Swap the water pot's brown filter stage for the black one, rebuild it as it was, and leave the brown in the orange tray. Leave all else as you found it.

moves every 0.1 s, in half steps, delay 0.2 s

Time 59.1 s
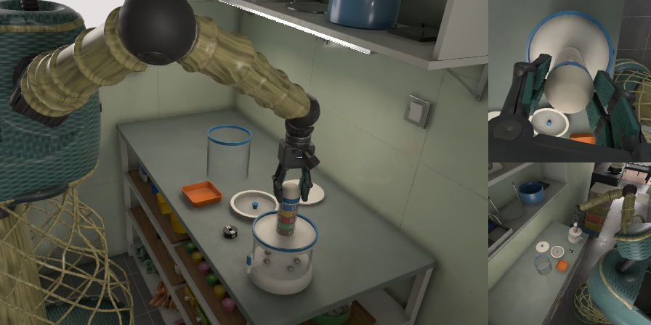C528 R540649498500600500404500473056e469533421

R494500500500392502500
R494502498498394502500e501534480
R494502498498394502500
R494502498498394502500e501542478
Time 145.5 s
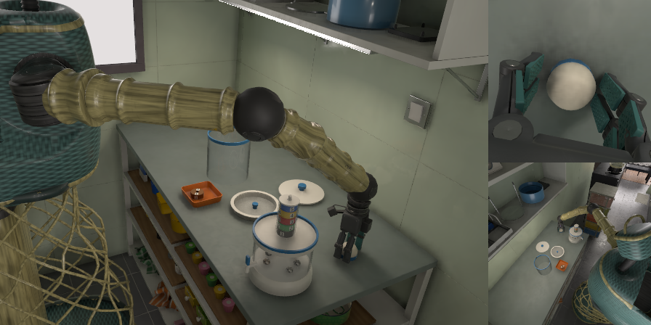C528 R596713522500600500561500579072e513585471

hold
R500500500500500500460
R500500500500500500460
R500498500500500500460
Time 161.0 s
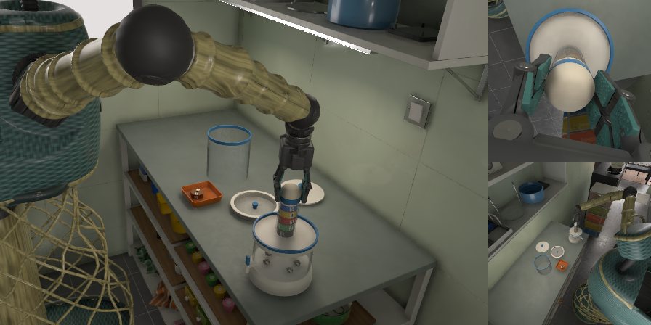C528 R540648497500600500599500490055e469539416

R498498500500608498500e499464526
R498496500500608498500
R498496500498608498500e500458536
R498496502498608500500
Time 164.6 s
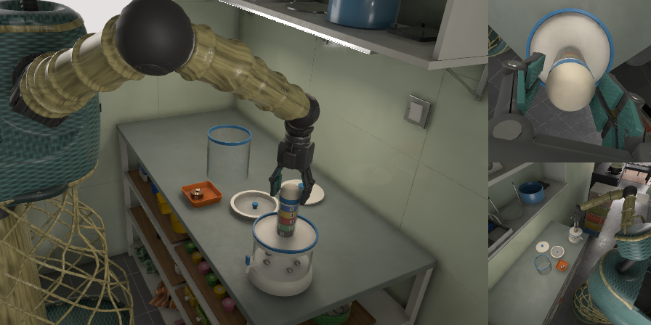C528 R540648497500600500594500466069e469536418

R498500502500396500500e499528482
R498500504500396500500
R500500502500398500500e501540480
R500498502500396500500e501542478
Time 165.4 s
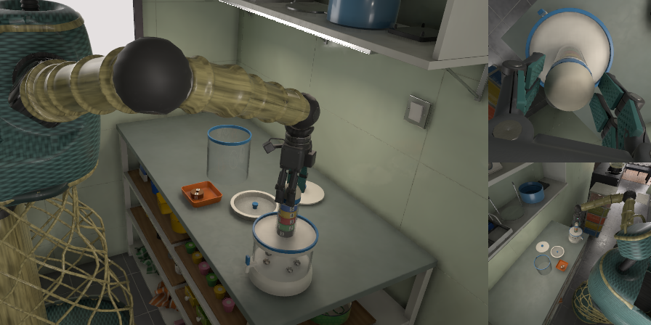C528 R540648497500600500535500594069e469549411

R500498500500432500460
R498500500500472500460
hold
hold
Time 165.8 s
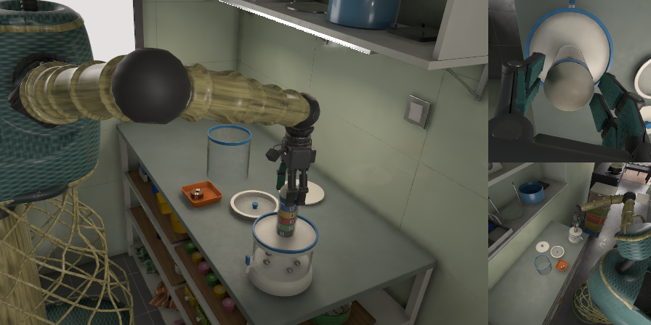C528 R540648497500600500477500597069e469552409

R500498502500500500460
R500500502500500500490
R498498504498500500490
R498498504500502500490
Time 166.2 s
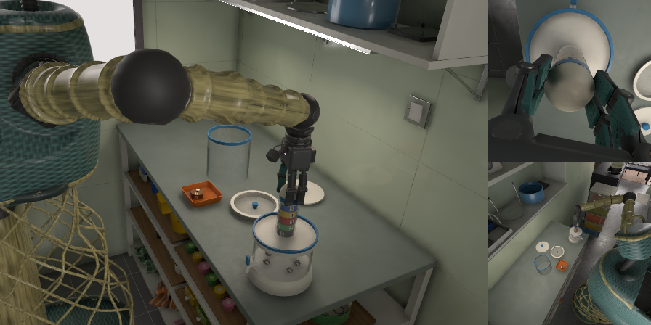C528 R540648497500600500476500597053e469552409

R498500502500536500500
R498500502500576500500e502488508
R498500502500598500500e500488506
R500500502500604500500
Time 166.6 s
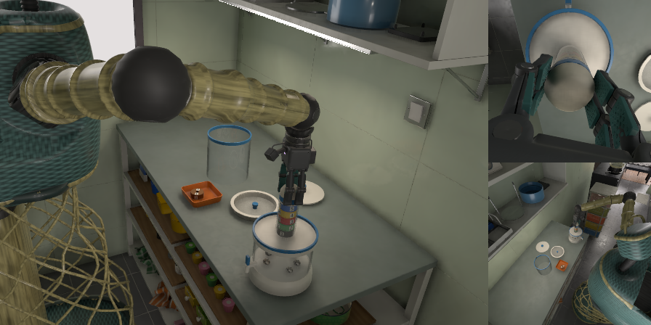C528 R540648497500600500494500600053e469552409

R500500502500606500500e501450526
R500498502500604500500
R500498502500604500500
R500498502500604500500e499468520
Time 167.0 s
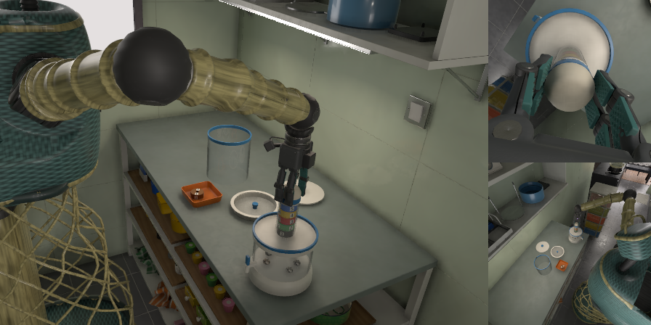C528 R540648497500600500566500575053e469546412

R498498500500604500500e501470520
R498498500498604500500e501470520
R498498500498604500500
R498498500500604500500e499464528
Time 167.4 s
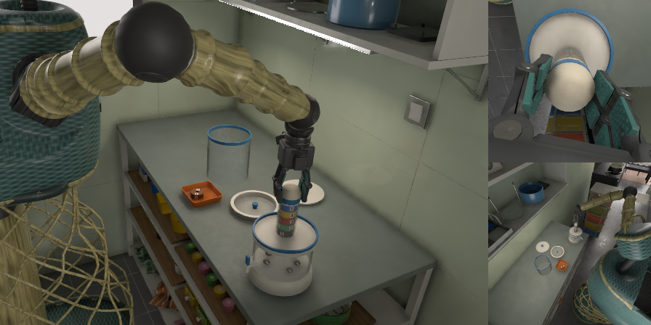C528 R540649497500600501600500507053e469538417

R498498500498606500500e500462530
R498498500498608500500
R498498500500608500500e502454540
R498498500498610500500e502454542
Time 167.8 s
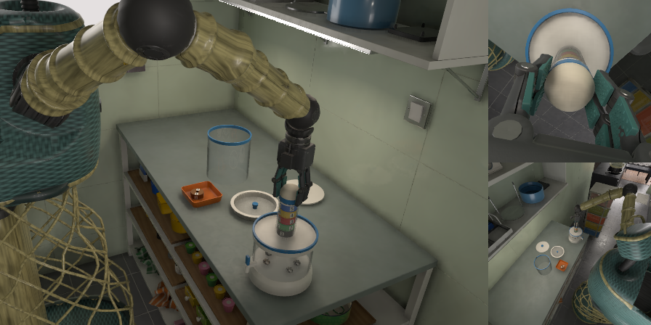C528 R540649497500600501575501434053e469530422

R498498500498612500500
R498498500500612500500e501448558
R498498500500616500500e499446562
R498498500500618500500e500446570
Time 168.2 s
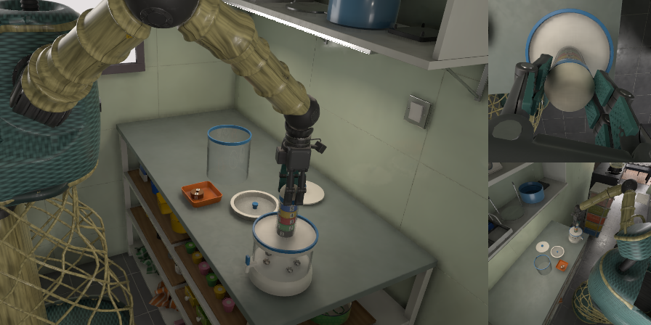C528 R540649497500600501502501400053e469520432

R498498500500618500500e500446578
R498496500500618500500e500446584
R498496500498618498500e501448590
R498496500498616498500
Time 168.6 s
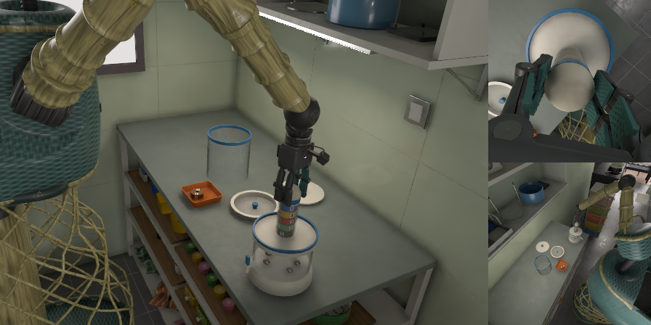C528 R540649497500600501424500435053e469509446

R500496500498580498500
R500496500498532498500
hold
R500496500498500500500
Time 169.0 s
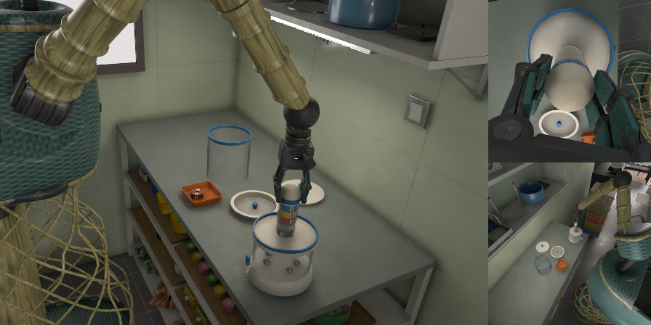C528 R540649497500600501400500498053e470500463

hold
hold
R500496500498500500516
hold
hold
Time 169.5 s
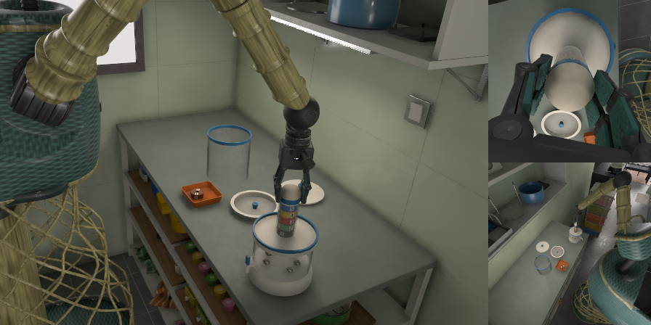C528 R540649497500600501400500498053e470500464

hold
R498500502498496500500
R498500502500458500500e498514464
R498500502500412500500e498534422
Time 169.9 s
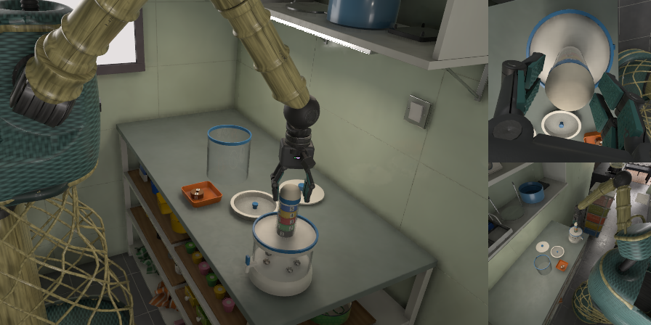C528 R540649497500600500400500499070e470500465

R498500498500388500500
R500502498500380500500e499552410
R500502502500380502500e499558412
R498500502498382500500e500558420
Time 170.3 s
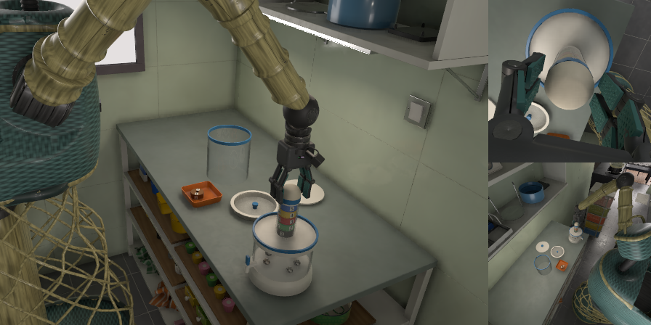C528 R540649497500600500415500447070e469505452

R498498502498382500500
R498500500500384500500e501554438
R500500502500388502500e499556442
R500500502500390502500
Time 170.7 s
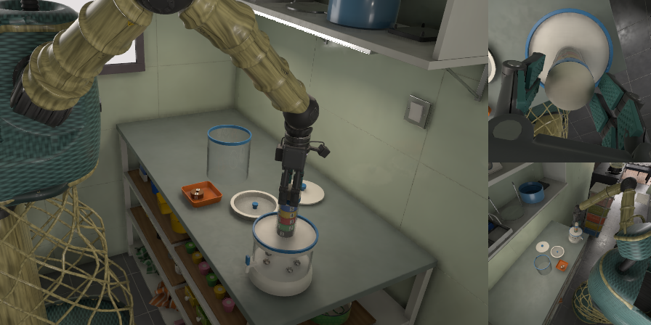C528 R540649497500600500488500401070e469517435

R500500502500392500500e500546458
R498500502500392500500
R498500502500392500500e500542466
R498500502500394500500
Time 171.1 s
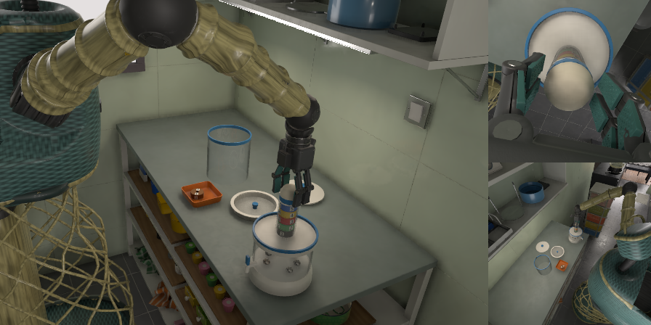C528 R540649497500600500566500425070e469528424

R498500502500396500500e499536474
R500500502500396500500
R500498500500396500500e501532482
R500498502500396500500e499532480
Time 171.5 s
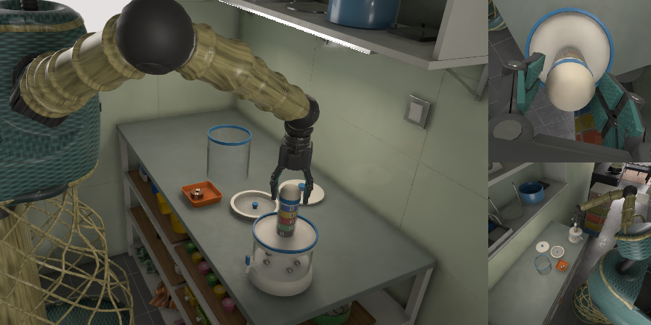C528 R540649497500600500600500494070e469536418

R498500502500398500500
R498500502500398500500e501536480
R498498502498396500500e501540478
R498500500498396500500
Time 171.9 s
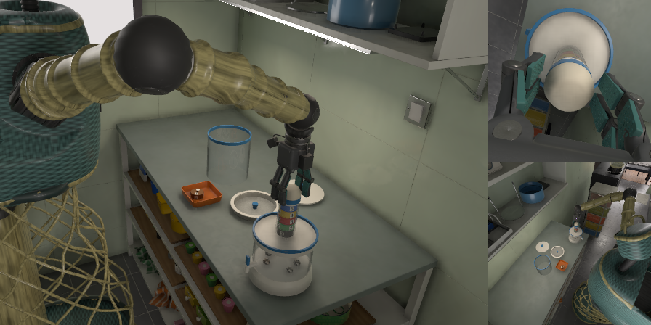C528 R540649497500600500575500566070e469543414

R500500502500396500500e499524488
R498500502500400502460
R498500502500430500460
R500498502500472500460
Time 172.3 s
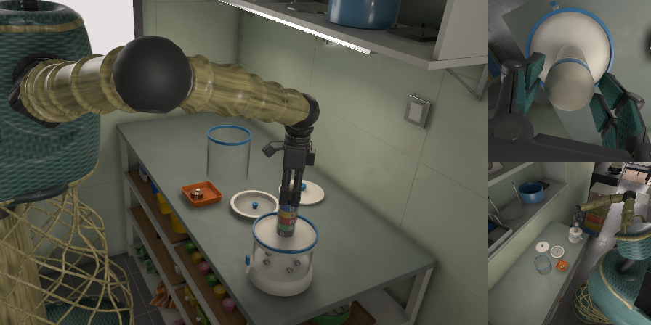C528 R540649497500600500507500600070e469549411

R500498502500496500490
R498498502500504500490
R498500502500536500490e500500500
R498500502500576500500
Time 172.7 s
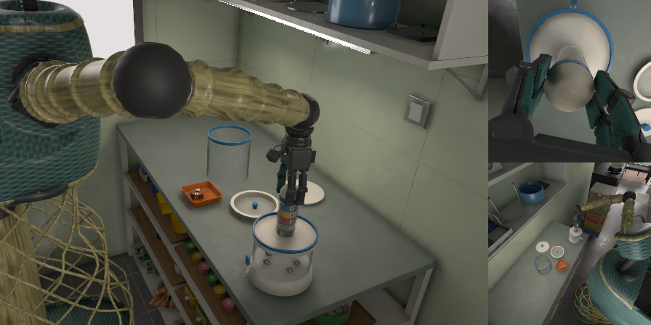C528 R540649497500600500476500597055e469551410

R498500502500598500500e501460520
R500498502500604498500e499446528
R500498502500604498500
R500498500500604500500
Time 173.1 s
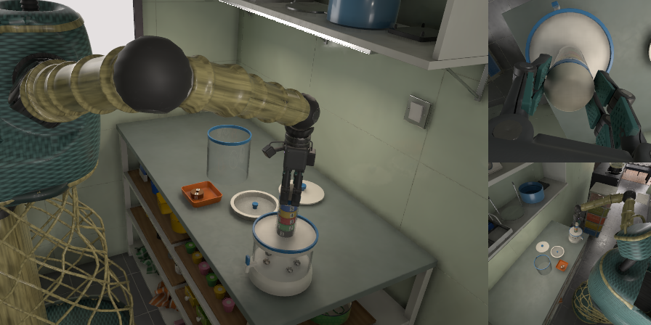C528 R540649497500600500523500597055e469547412

R500498500500604500500e499470516
R498498500500604500500
R498498500500604500500e499468520
R498498500500604500500
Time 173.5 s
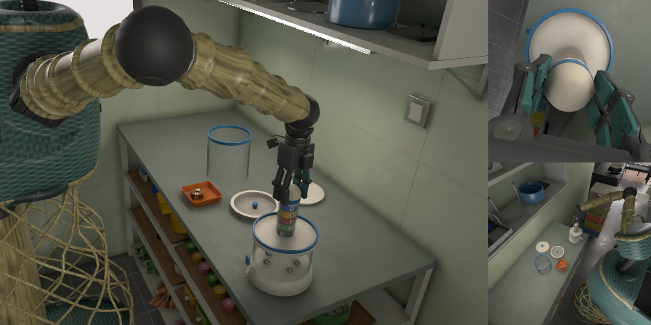C528 R540649497500600500585500553055e469539417

R498498500498606500500e499462528
R498498500498608500500
R498498500500610500500e500456536
R498498500500610500500e500454540
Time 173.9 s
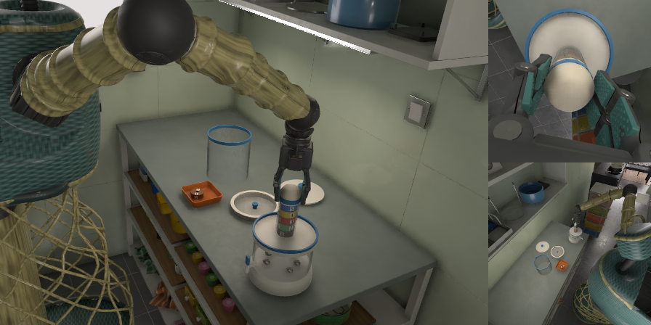C528 R540649497500600501598500478055e469531422

R498498500498612500500e500452546
R498498500498612500500
R498498500498612500500e501446562
R498498500498614500500
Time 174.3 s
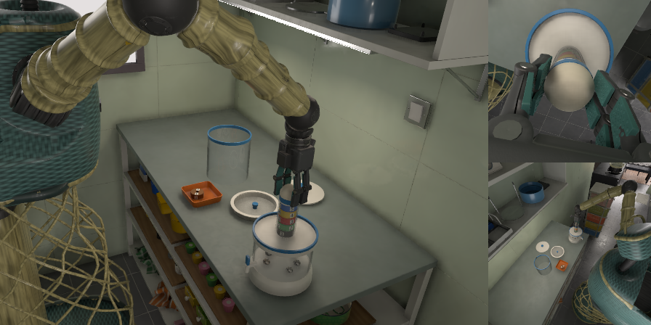C528 R540649497500600501549501413054e469522430

R498500500498616500500e502444578
R498502500498620500500
R498504500498620500500e505450592
R500504500498618500500
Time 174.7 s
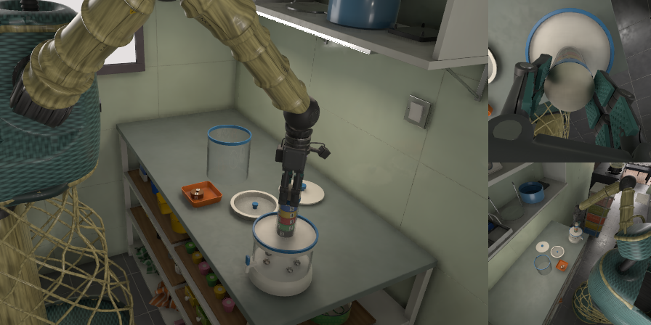C528 R540649497500600501466501406054e469510444

R500504498498620500500e507460600
R500504498498612500500
R500504498498572500500
hold
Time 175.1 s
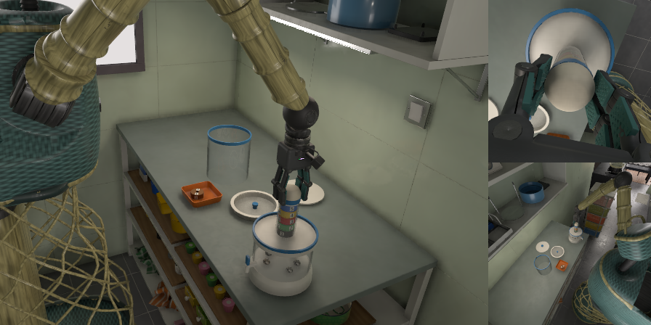C528 R540649498500600501406500467054e470500464

R500504500500510500500
hold
R498502500
R498498500
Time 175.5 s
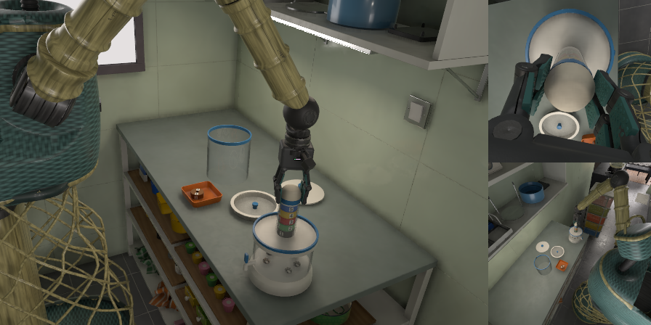C528 R540650497500600500400500496054e470498472

R498494500500504500520
hold
hold
hold
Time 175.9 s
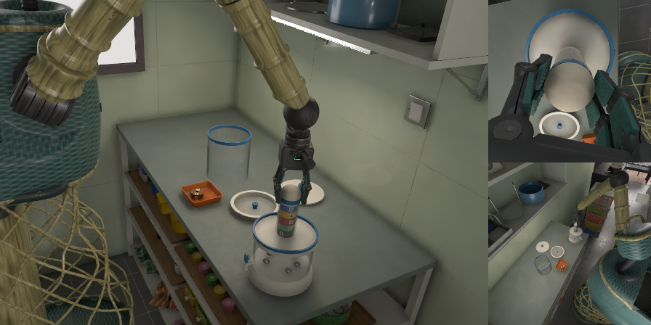C528 R540649497500600500400500497060e470497472

hold
hold
hold
R500478502e485492487
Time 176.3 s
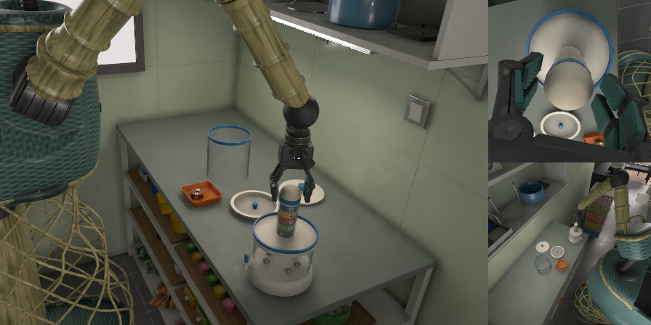C528 R540649497500600500400500498074e470497472

R500454504
R496436506
R493432512500498500460
R488448531500492500460
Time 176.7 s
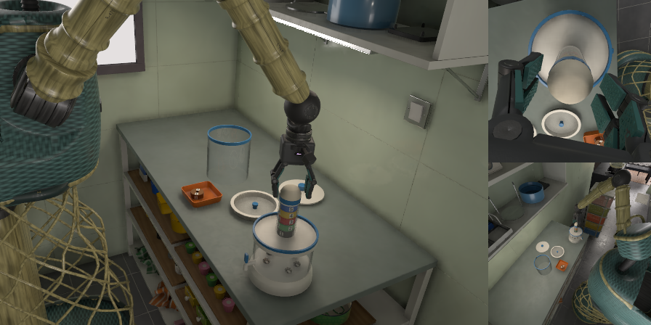C528 R540644497500600500400500498074e467495471

R481470551500484500460e482484509
R472492574500478500471e495490520
R465502592500474500500e502492536
R461512600500472502500e510496546
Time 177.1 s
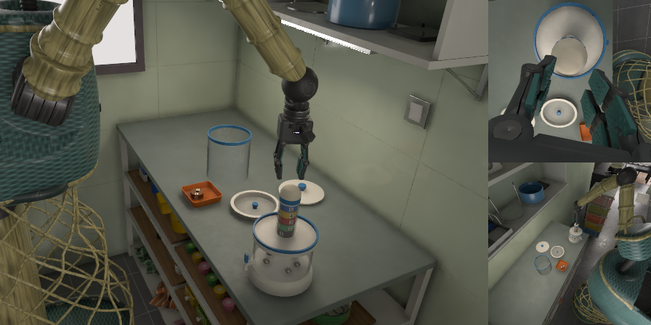C528 R537633504500600500400500492033e460490472

R459516602500472502500e515500547
R459522600502472500500e517502551
R459526598502472500500e519506553
R461528598502472502500e521510555
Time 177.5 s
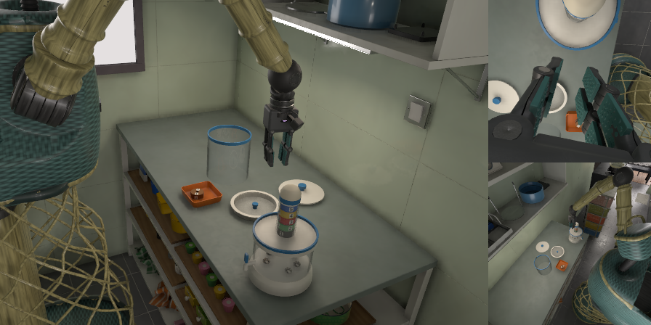C528 R530635524500600499404500472029e462489482

R461528598502472502500e521512557
R461528598502472500500e521512559
R459528598500472500500e519514561
R459526598500472500500e519516565
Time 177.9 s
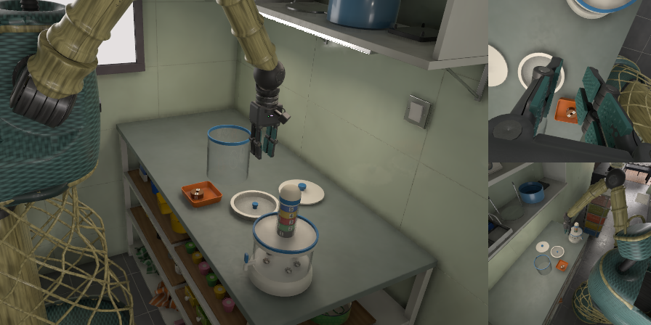C528 R521641545500600500412500453029e466490495

R461526598502470500500
R461526598502472500500
R461528598502472502500
R461528598502472502500e515526563
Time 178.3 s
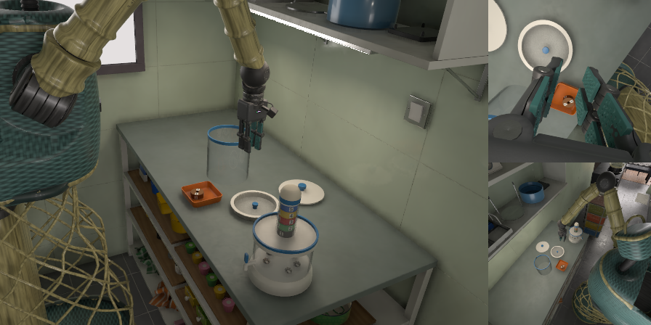C528 R513647566500600499424500435029e469493510

R461526596502472500500e513528563
R461526596502472500500e512528567
R461526598502472500500e510530570
R461528598500472500500e508532570
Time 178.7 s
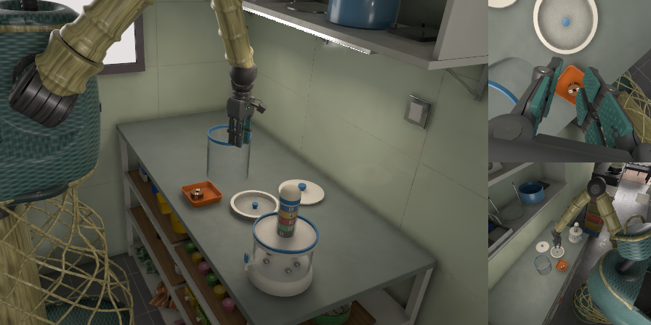C528 R504653587500600500440500420029e472498526

R461528594500472500500
R467524586502474500500
R470520574502478500500
R479518549502486500500
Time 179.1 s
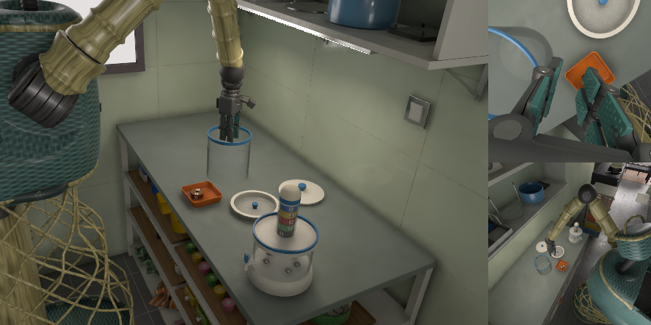C528 R496659608500600499458499409029e473505542

R489518527502492500500e509520518
R496512508
R500504500
hold
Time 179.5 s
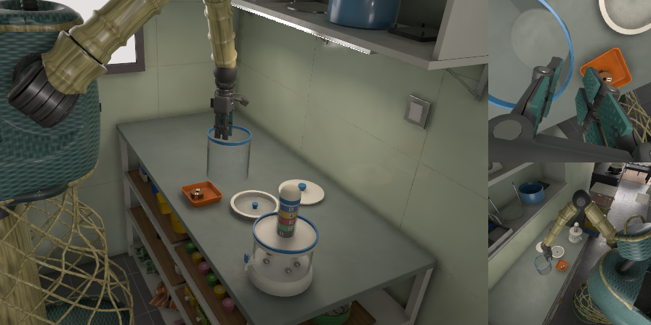C528 R491663620500600500469500405029e473510551

hold
R496516500
R494534500
R496550500
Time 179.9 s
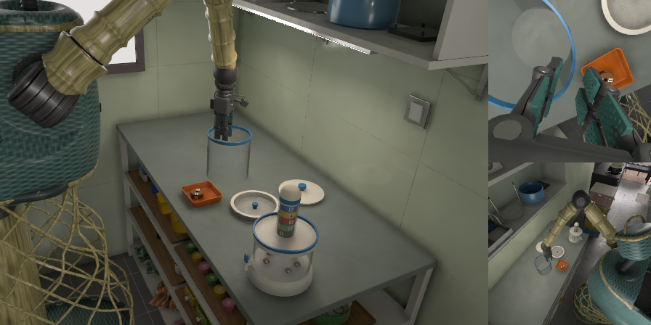C528 R491664620500600500469500405029e474510551

R498554500
R498546500
R500530500
R500514498
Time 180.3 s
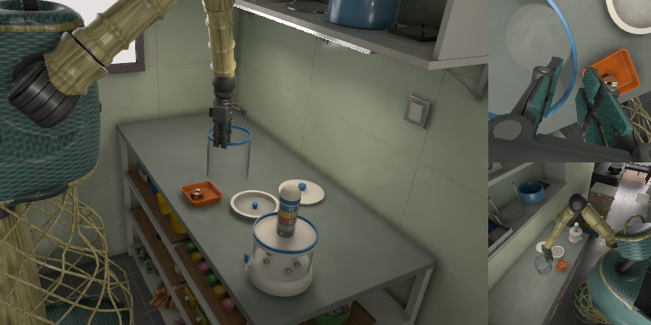C528 R490673620500600500469500405029e475515557

hold
hold
R500498502500500500471
hold
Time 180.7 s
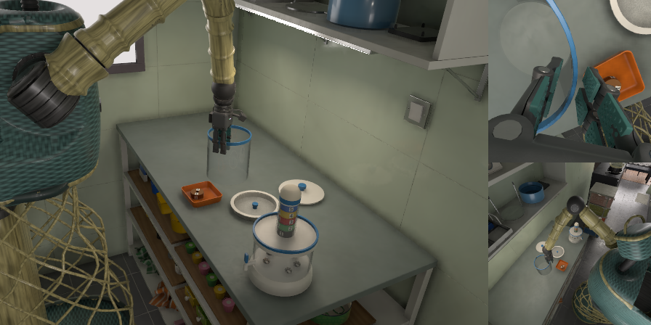C528 R490677620500600500469500405029e475518559

R500500500
hold
hold
hold
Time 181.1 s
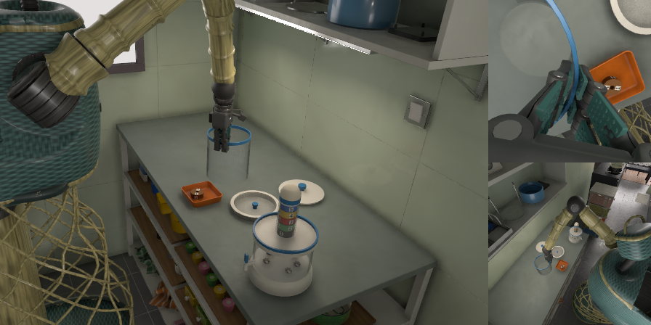C528 R490677620500600500469500405006e475518559

hold
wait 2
R500478500e501490484
R502452496e498474468
R507430482e493456446
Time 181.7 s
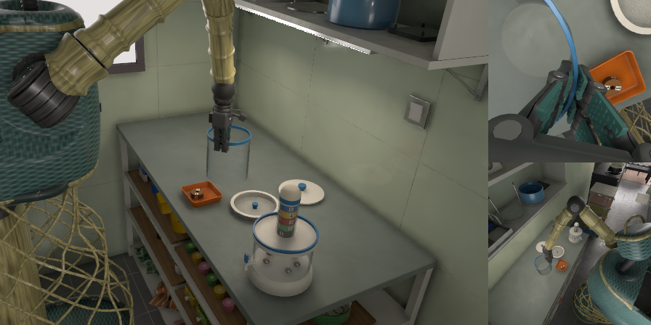C528 R490677620500600501469501405006e475518559

R512416461e490446428
R519420439e493444412
R524430421e497450404
R527440412e497456400
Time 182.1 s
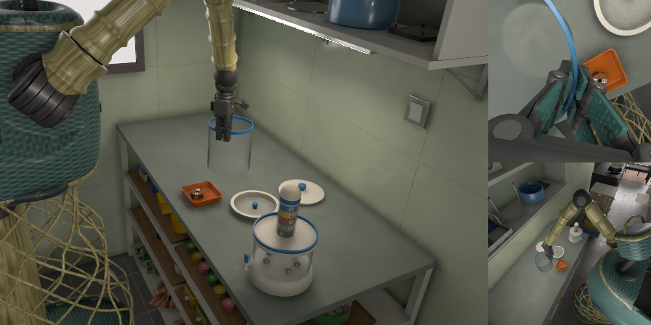C528 R492662614500600500469500405006e474509549

R529440410e492460396
R527440408e490464394
R527440408e486466393
R527440408e482470393
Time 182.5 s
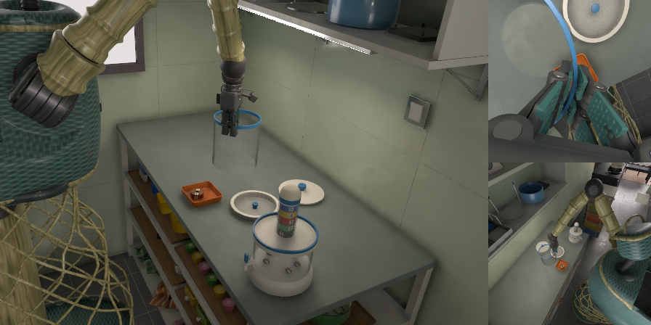C528 R498649596500600500469500405006e473500527

R529440408e478474391
R527440410e474478391
R527440410e470482391
R527440410e468486394
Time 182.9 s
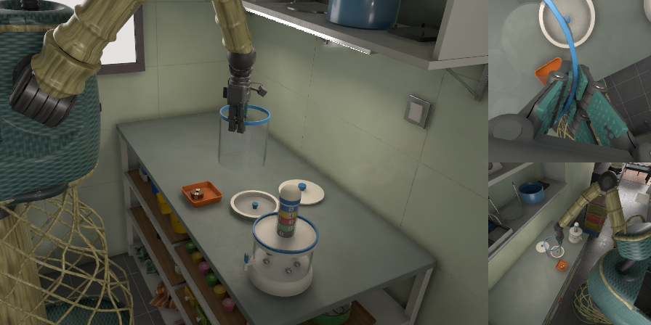C528 R504637576500600500470500405006e470493504

R529440408e464490396
R529440408500502498500e463494398
R529440410e461498400
R527440410e459502404
